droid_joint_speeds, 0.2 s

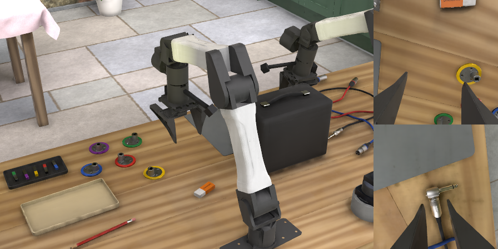R joints 11 37 77 51 93 111, 548 -170 32, 25 -1 -97, 95 -17 25, 31. L joints 1 23 78 78 90 1, 397 294 116, 2 0 -100, 0 100 0, 75. Camera -696 940 924, 73 -43 -52, -52 -85 -2

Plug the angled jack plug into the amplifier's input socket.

[0.00, 0.06, 0.04, -0.10, 0.01, 0.02, 0.59, 0.00, 0.00, 0.00, 0.00, 0.00, 0.00, 0.00]
